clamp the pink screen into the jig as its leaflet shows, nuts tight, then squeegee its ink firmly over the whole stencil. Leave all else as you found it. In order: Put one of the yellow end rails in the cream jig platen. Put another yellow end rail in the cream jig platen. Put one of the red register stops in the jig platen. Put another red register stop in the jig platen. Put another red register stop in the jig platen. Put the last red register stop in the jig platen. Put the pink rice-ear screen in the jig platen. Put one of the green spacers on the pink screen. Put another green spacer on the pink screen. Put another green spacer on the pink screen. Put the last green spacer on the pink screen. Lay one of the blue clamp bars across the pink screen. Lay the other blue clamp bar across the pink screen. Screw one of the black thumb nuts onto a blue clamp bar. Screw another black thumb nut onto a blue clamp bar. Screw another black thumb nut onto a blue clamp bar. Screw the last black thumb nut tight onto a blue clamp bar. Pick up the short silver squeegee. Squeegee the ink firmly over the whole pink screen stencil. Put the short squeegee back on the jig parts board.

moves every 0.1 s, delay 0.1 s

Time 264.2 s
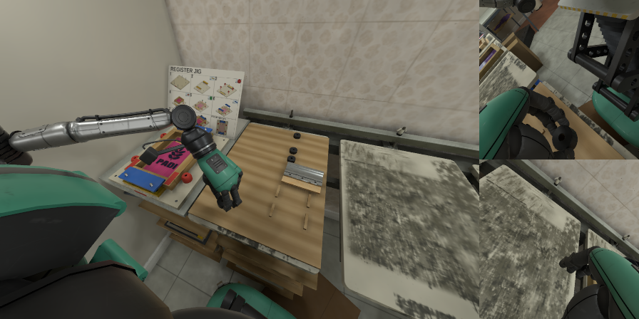C545 R625582267504600501553497585096t515488623i521606624m504606625r487607622l472604602e598588180 L483593308501600500428501569023t515472624i525434625m506436625r490457555l478458550e397536300 E530538

hold
Re502499503 Le486502478
hold
Re502498502 Le486506477
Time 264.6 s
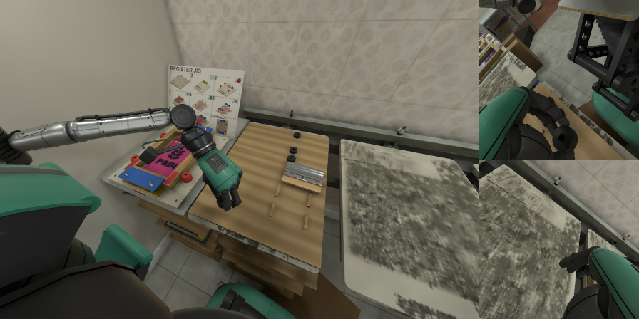C545 R624582267504600501553497585096t515488623i521606624m504606625r487607622l472604602e598588181 L483592308500600500428501569023t515472624i525434625m506436625r490457555l478458550e397536299 E530538

L502502501500500501500
Le485510476
Re503500504 Le485514477
hold
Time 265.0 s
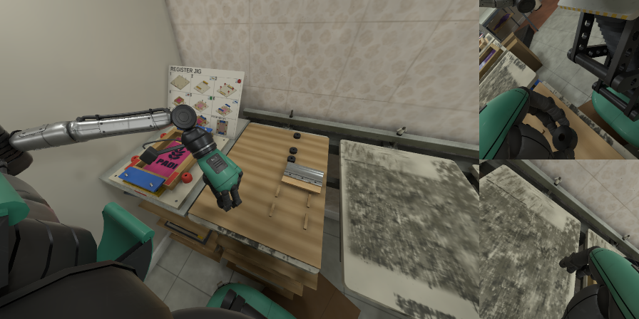C545 R625582267504600501553497585096t515488623i521606624m504606625r487607622l472604602e598588181 L483592308501600500428500569023t515472624i525434625m506436625r490457555l478458550e397536300 E530538

Re501498503 L503500503e486517477
L503501502e486520476
L505500502e487522477
Le488524478
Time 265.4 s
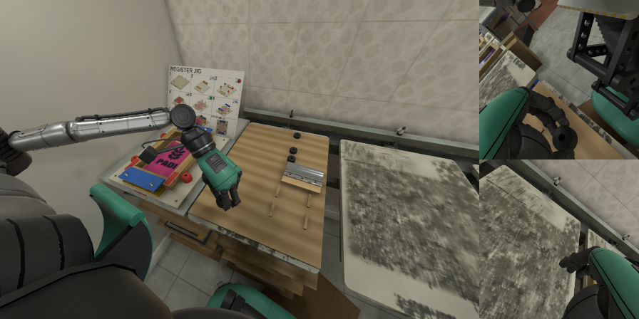C545 R625582267504600501553497585096t515488623i521606624m504606625r487607622l472604602e597588181 L483592308501600500428500569023t515472624i525434625m506436625r490457555l478458550e397536300 E530538

L505501503
hold
hold
L492501506500495500500
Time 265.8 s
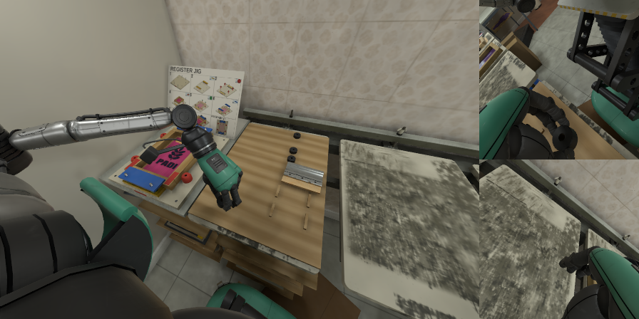C545 R625582267504600501553497585096t515488623i521606624m504606625r487607622l472604602e597588181 L483593308500600500428500569023t515472624i525434625m506436625r490457555l478458550e397536300 E530538

L479501510500489500500e473547444
L469501513500484500500e471546432
L465501515501482501500e476535431
L463501516501482501500e481528432
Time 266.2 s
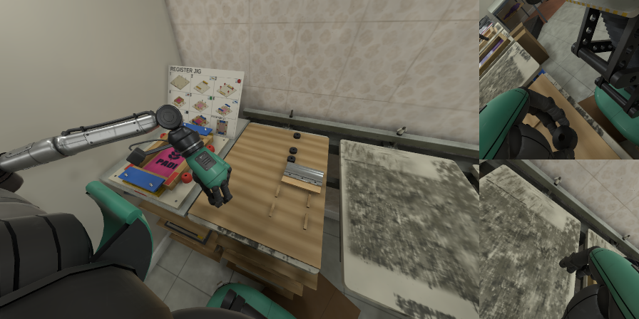C545 R625582267504600501553497585096t515488623i521606624m504606625r487607622l472604602e597588181 L475593311501600500419501559023t515472624i525434625m506436625r490457555l478458550e391544289 E530538

L463500516500482501500e487526436
L463501517500481501500e493524442
L463501517500481501500e496520447
Re504496500 L463501516500481501500t505465485i496520492e499516453
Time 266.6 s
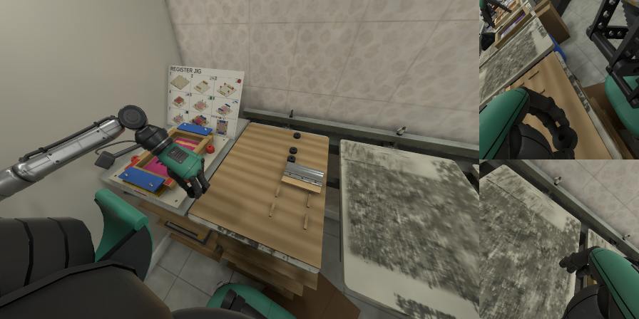C545 R625582267504600501553497585096t515488623i521606624m504606625r487607622l472604602e597588181 L459593317501600500407501537023t515472624i525434625m506436625r490457555l478458550e386552271 E530538

L463501516500482501500e501515458
L464500516500482501500e502512463
L463501516500482501500e503509469
L463500517500481501500e503507473
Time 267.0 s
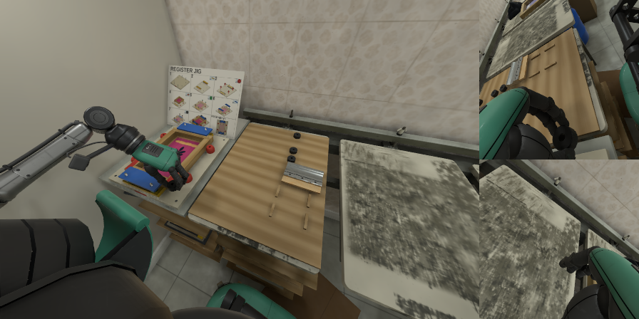C545 R625582267504600501553497585096t515488623i521606624m504606625r487607622l472604602e598588180 L443593323501600500401501511023t516473624i525434625m506436624r490457555l478458550e385556259 E530538

L463501517500482501500e503506478
L463503516500482501500e503505482
L465505515500483501500e503505485
L475513511500487501500e503505488
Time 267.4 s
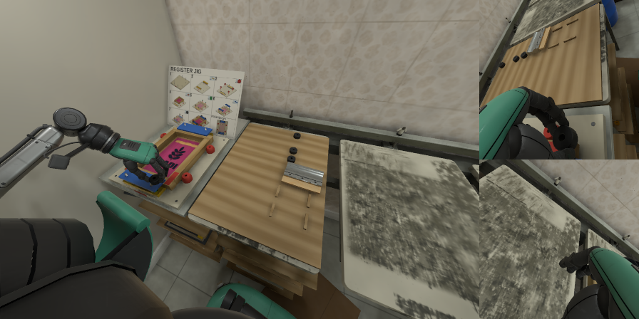C545 R625583267504600501553497585096t515488623i521606624m504606625r487607622l472604602e598588180 L427593330501600500401501485023t516473624i525434625m506436624r490457555l478458550e386558252 E530538

L487519507500492501500e503506490
L496516504e503507494
Le502505497
hold
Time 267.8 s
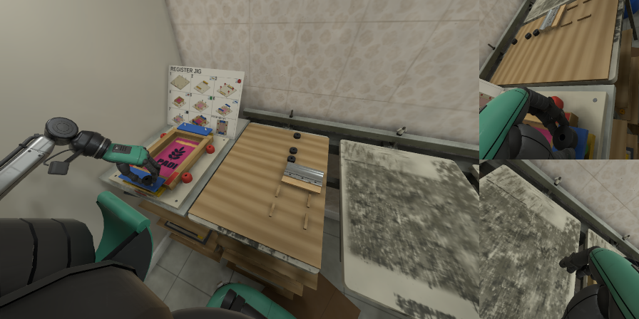C545 R625582267504600501553497585096t515488623i521606624m504606625r487607622l472604602e598588180 L419599333501600500404501472023t516473624i525434625m506436624r490457555l478458550e386559249 E530538

hold
hold
hold
L502500501
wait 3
L502501501
L501503502t503465485i496520493
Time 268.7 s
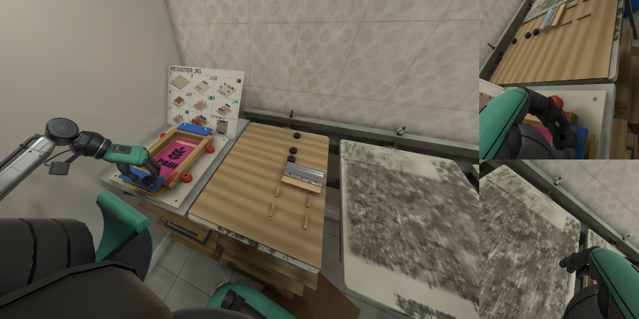C545 R625582267504600501553497585096t515488623i521606624m504606625r487607622l472604602e598588180 L419599333501600500404501472023t516473624i525434625m506436624r490457555l478458550e386559249 E530538

L500505502
L501505502
L502505501
L502505501
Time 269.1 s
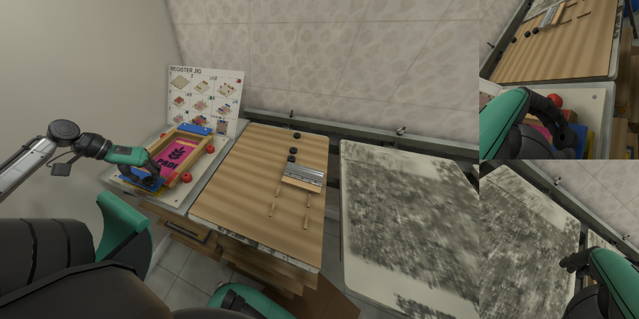C545 R625582267504600501553497585096t515488623i521606624m504606625r487607622l472604602e598588180 L418600333501600500404501472023t516473624i523434625m506436624r490457555l478458550e386559249 E530538

L502505500
L502505500
L502505501
L502505501
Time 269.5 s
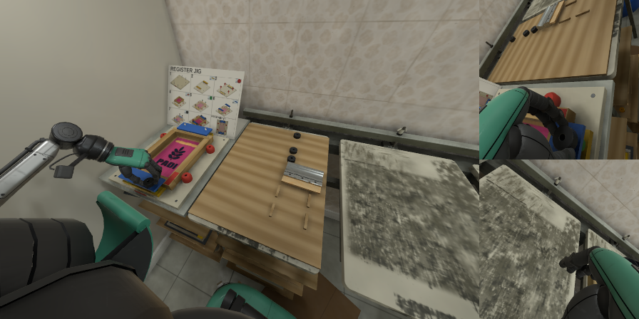C545 R625582267504600501553497585096t515488623i521606624m504606625r487607622l472604602e598588180 L418602333501600500404501472023t516473624i523434625m506436624r490457555l478458550e386559249 E530538

L502504501
R502502499500500500500 L502500499500500500500
hold
Lt502465486
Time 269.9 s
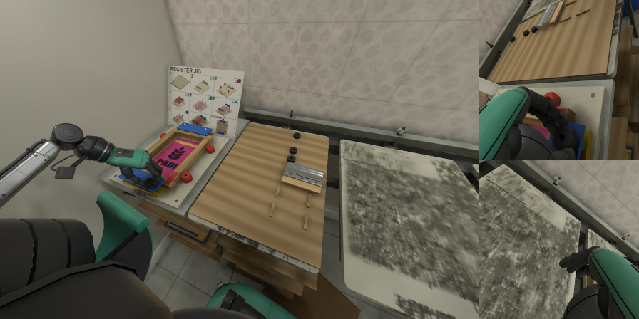C545 R625582267504600501553497585096t515488623i521606624m504606625r487607622l472604602e598588180 L418602333501600500404501472023t516472624i523434625m506436624r490457555l478458550e386559249 E530538

hold
hold
hold
R502502501 L502501500500504500500
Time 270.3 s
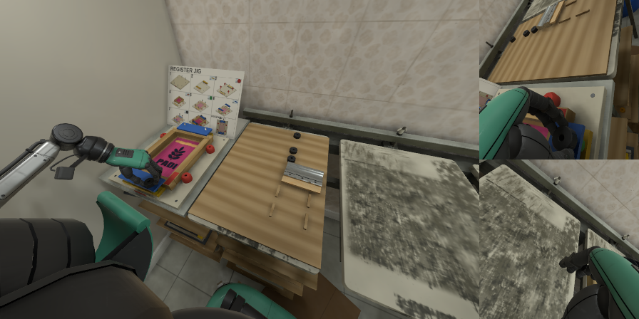C545 R625582267504600501553497585096t515488623i521606624m504606625r487607622l472604602e597588180 L418602333501600500404501472023t515473624i523434625m506436624r490457555l478458550e386559248 E530538

L502501500500522500500
L502501500500543500500e495491537
L501501501499555500500
L501500501499554500500
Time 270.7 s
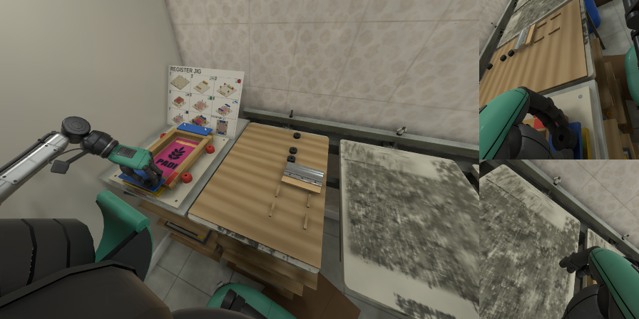C545 R625583267504600501553497585096t515488623i521606624m504606625r487607622l472604602e597588180 L419602333501600501401501511023t514472624i523434625m506435625r490457555l478458550e385557256 E530538

L501499500500535500500
L501499500500515500500e499490509
L501499500
hold
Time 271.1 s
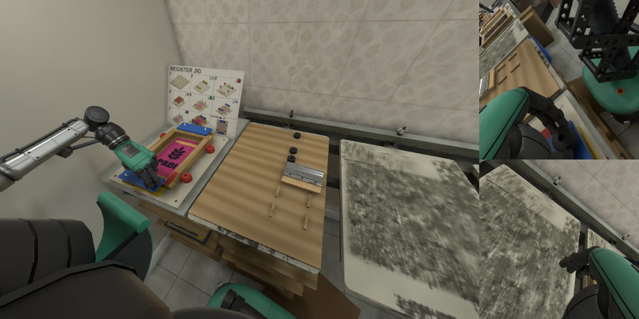C545 R625583267504600501553497585096t515488623i521606624m504606625r487607622l472604602e597588180 L419602333501600500414501551023t514472624i523434625m506435625r490457555l478458550e385551269 E530538

Lt505466485
hold
L502499501t504473491i498516495m500513495
L509501506t501491498i499505499m500505499
L516502512t500501500i500499500m500499500
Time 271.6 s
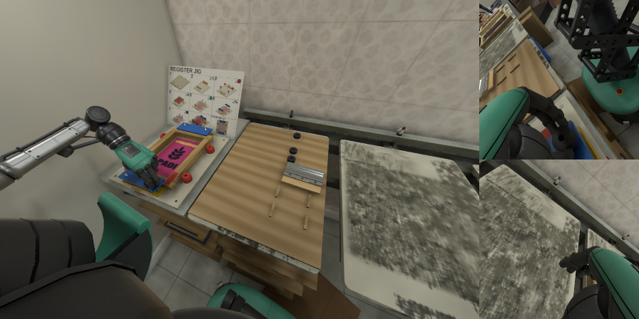C545 R625583267504600501553497585096t515488623i521606624m504606625r487607622l472604602e597588180 L419602333501600500414501551023t514473624i523433625m506435625r490457555l478458550e385550270 E530538

L515502520t498500500m500498500
L509502521t497500499i500498500
L493501509t500502500i500499500r500501502l500501502
L480501491t501501500m500499500r500502506
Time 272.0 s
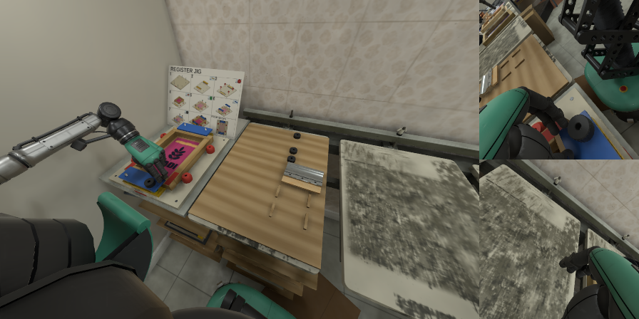C545 R625583267504600501553497585096t515488623i521606624m504606625r487607622l472604602e597588180 L422603340501600500414501551026t514474624i523432625m506434625r490457555l478458550e386548276 E530538

L476501473t501500500i500501500r500501504l500501504e495513465
L482501462r500501503l501501503e495510459
L495502467i501513498r500500502e495499465
L509502481i500506499m501509498l500500502e497495482
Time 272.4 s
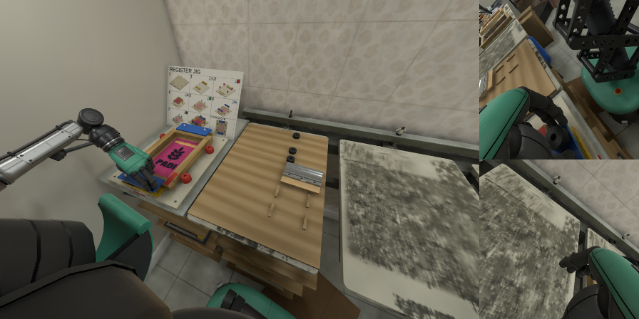C545 R625583267504600501553497585096t515488623i521606624m504606625r487607622l472604602e597588180 L414603330501600500413501550031t515475624i523431626m506427626r490459560l478459554e384551267 E530538

L523502507t500499500i500501500r500500502l500500502e500496508
L529501528i500499500m501500500r500500502e503497528
L521501538m500499500r500500502l500500502
L509501536i500499500r500500502
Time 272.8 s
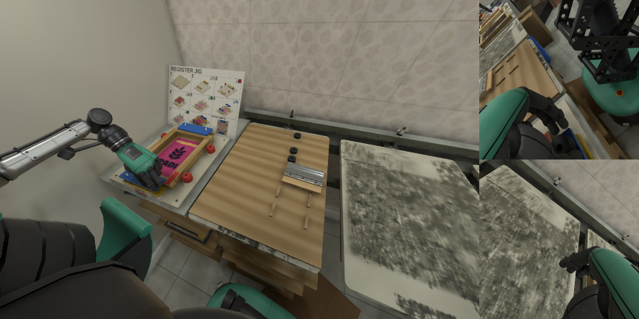C545 R625582267504600501553497585096t515488623i521606624m504606625r487607622l472604602e598588180 L422603333500600500413500550034t523483625i523434625m506433625r490459563l478459556e384548269 E530538

L492501517500500500500t494490499r500500502
L479500494t499497500l501501501
L477500473r500501501
L481501461t501501500r500501501
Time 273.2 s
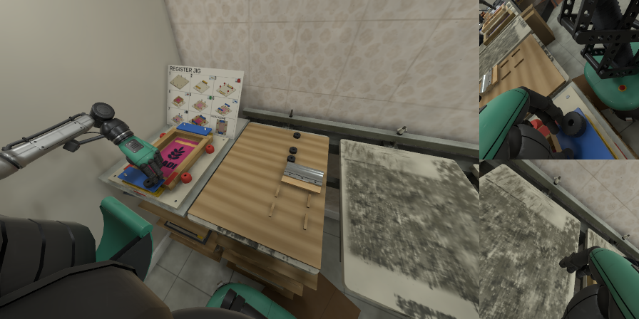C545 R624583267504600501553497585096t515488623i521606624m504606625r487607622l472604602e597588180 L418602337501600500413501550029t514473624i522424626m506433625r490459565l478460558e385546274 E530538

L494502466i501512499l501501501e497510465
L509502482m501508498e499507480
L524502508i500501500m500503500e501501508
L528502528i500499500e503496529
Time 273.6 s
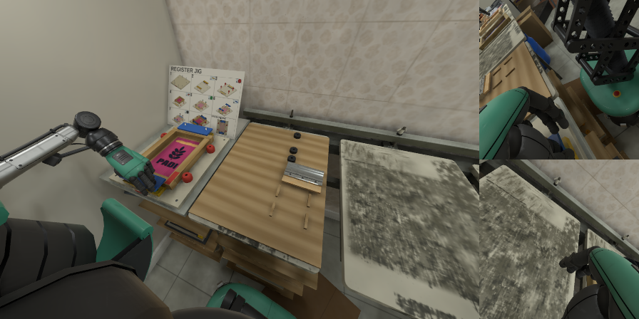C545 R625582267504600501553497585096t515488623i521606624m504606625r487607622l472604602e598588180 L417602327501600500413501550025t515473624i524434625m506433625r490460566l479461559e384548263 E530538

L520500538e505494535
L509501536t492495500
L493501517t493491499
L480501494t498497500
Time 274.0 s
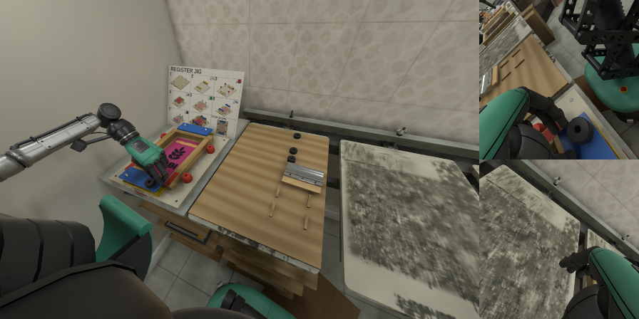C545 R625583267504600501553497585096t515488623i521606624m504606625r487607622l472604602e597588180 L422603340501600500413501550027t516475625i524433625m506433625r490460566l479461559e386546276 E530538

L477500473t499500500
L481501461t501501500
L494501466i500512499e497510465
L508502482i500505499m501508498
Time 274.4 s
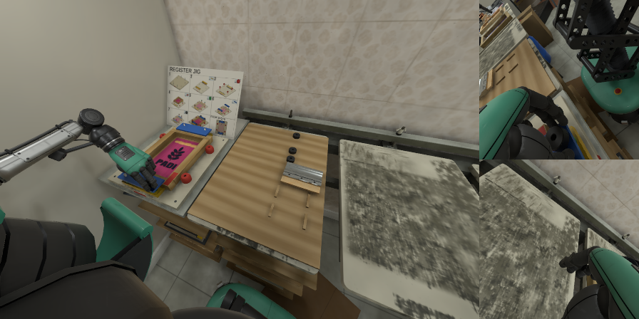C545 R625583267504600501553497585096t515488623i521606624m504606625r487607622l472604602e597588180 L414603330501600500413501550030t515474625i524431626m506427627r490460566l479461559e383548267 E530538

L524502508i500501500
L529502528i500499500
L521501537m500499500
L509500536t492495499
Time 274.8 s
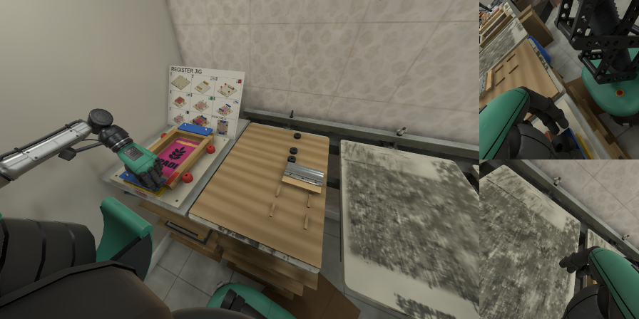C545 R625583267504600501553497585096t515488623i521606624m504606625r487607622l472604602e598588180 L422603333500600500413500550034t524482626i524433626m506433625r490460566l479461559e385548269 E530538

L492501517t492490498
L479500495t498497499e498509486
L476500473
L481501461
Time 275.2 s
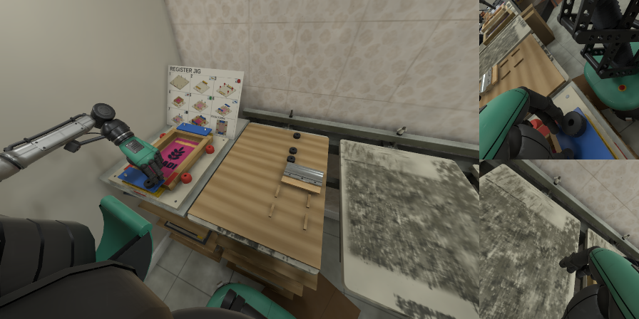C545 R625583267504600501553497585096t515488623i521606624m504606625r487607622l472604602e597588179 L418603338501600500413501550030t514473624i523424627m506432625r490460566l479461559e385546274 E530538

L494502465t501501501i501512498m500501500
L509502482m501509498
L524501508i500501500
L529501528i500499500m500501500
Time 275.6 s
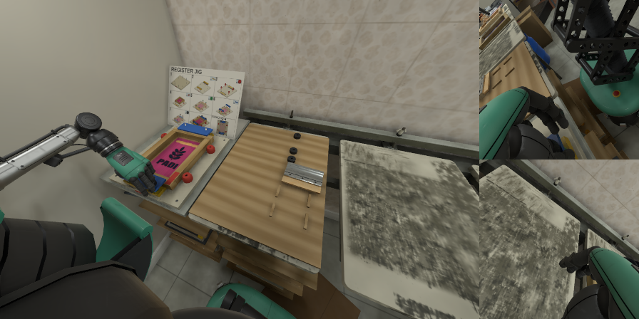C545 R625582267504600501553497585096t515488623i521606624m504606625r487607622l472604602e598588180 L417603327501600500413501550026t515474625i524434625m506433625r490460566l479461559e384549263 E530538

L520501537m500499500e505495535
L509501536t492495499m500499500e506496531
L493501517t493490498
L480501495t498497499
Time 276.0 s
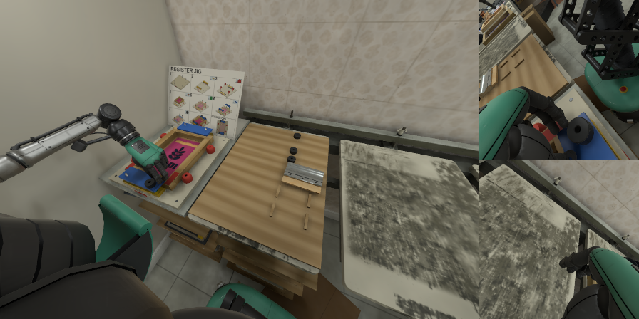C545 R625583267504600501553497585096t515488623i521606624m504606625r487607622l472604602e597588180 L423603340501600499413501550027t516475625i524433625m506433625r490460566l479461559e386547276 E530538

L476501472
L481501461t501501500
L494501466i500512499e497510465
L509502482m501508498
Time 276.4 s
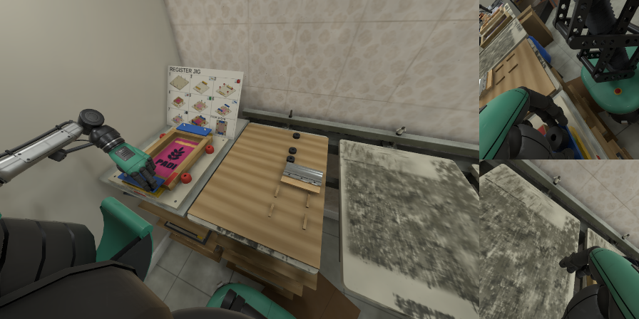C545 R625583267504600501553497585096t515488623i521606624m504606625r487607622l472604602e597588180 L414603330501600500413501550029t515473624i524431625m506428626r490460566l479461559e384548267 E530538

L524502508i500501500
L529502528i500499500m500501500
L520501538
L509501536t492495500
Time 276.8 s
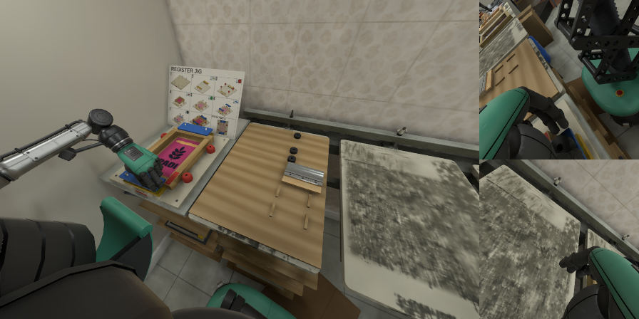C545 R625582267504600501553497585096t515488623i521606624m504606625r487607622l472604602e598588180 L422603333500600500413500550034t525482625i524433625m506433625r490460566l479461559e385548269 E530538

L493501517t491490499e502500508
L479500495t496496499e498509486
L476500473t498499500
L481501461t501501500
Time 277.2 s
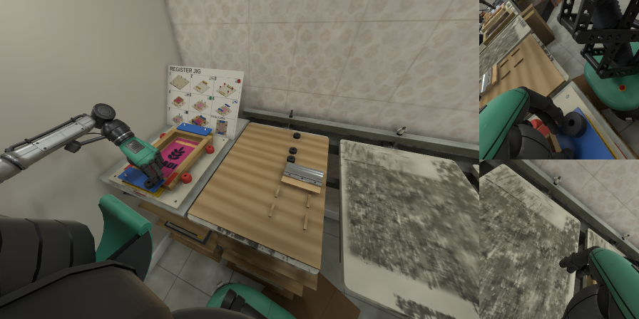C545 R625583267504600501553497585096t515488623i521606624m504606625r487607622l472604602e597588180 L418603338501600500413501550029t513472624i523424627m506433625r490460566l479461559e385547274 E530538

L494502466i501512498
L509503482m501508498
L524502508i500501500
L528501528
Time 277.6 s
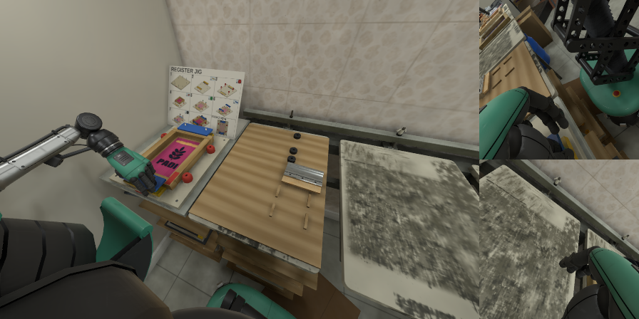C545 R625582267504600501553497585096t515488623i521606624m504606625r487607622l472604602e598588180 L417604327501600500413501550025t514473624i524434625m506433625r490460566l479461559e384550263 E530538

L520500537i500499500m500499500e505495535
L509501536t492496499i500499500e506498530
L493502518t492491498e502500508
L480501495t498497499e497504485
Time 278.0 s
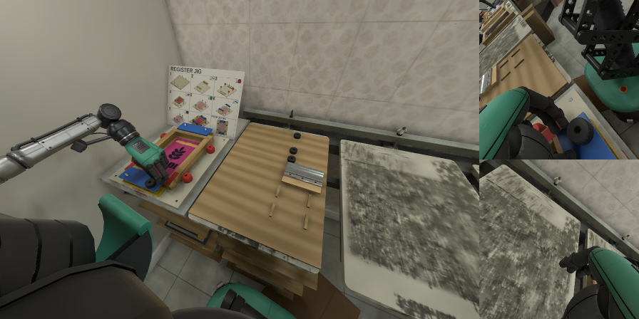C545 R625583267504600501553497585096t515488623i521606624m504606625r487607622l472604602e597588180 L422603340501600499413501550027t516474624i524433625m507432625r490460566l479461559e386547276 E530538

L476500473t498500500e494509465
L481501461t500501501e495513457
L494502466t501501501i500512499m500501500e497509464
L509503482m500509498
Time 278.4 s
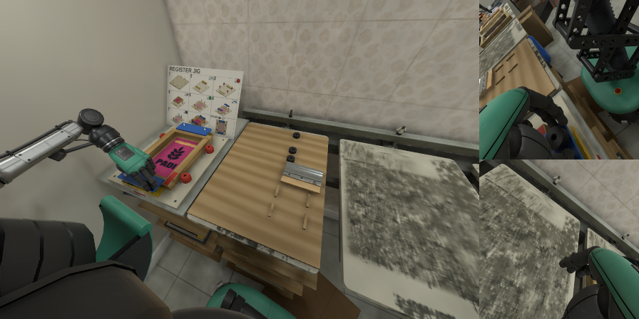C545 R624583267504600501553497585096t515488623i521606624m504606625r487607622l472604602e597588180 L414603330501600500413501550030t514474624i524431625m506427626r490460566l479461559e384549267 E530538

L524502508i500501500
L529501526m500501500
L521500524
L512500514t489498500
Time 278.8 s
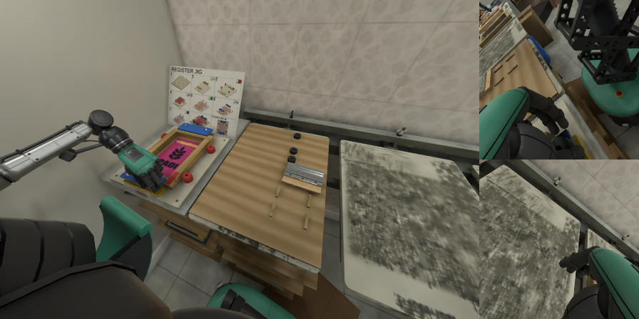C545 R625583267504600501553497585096t515488623i521606624m504606625r487607622l472604602e598588180 L422604332500600499413501550028t533476624i524433625m506433625r490460566l479461559e385549269 E530538

Lt479497500
Lt476497500
L507500509t474496500
L506500521t471495499
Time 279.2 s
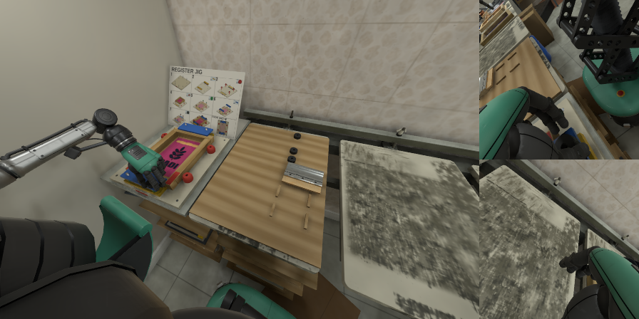C545 R625583267504600501553497585096t515488623i521606624m504606625r487607622l472604602e598588181 L423604333500600498413501549029t535477624i524433625m506433625r490460566l479461559e385548272 E530538

L503500531t469494499
L494500524t465496498e503502512
L482503499t488495498
L477501474t506501501
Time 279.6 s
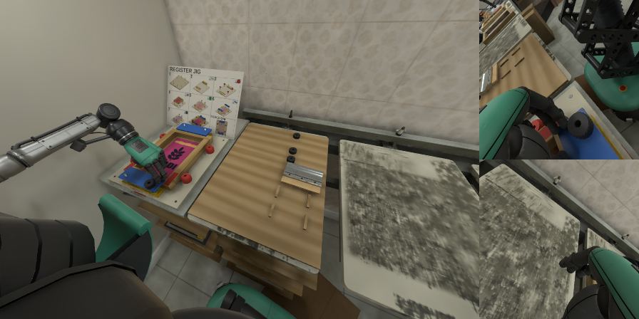C545 R625583267504600501553497585096t515488623i521606624m504606625r487607622l472604602e597588179 L420604339501600499413501550024t504471622i524433625m506433625r490460566l479461559e386546276 E530538

L481501460t511502502
L493501464i501511498
L508502481t504501501i500506499
L523502508i500501500
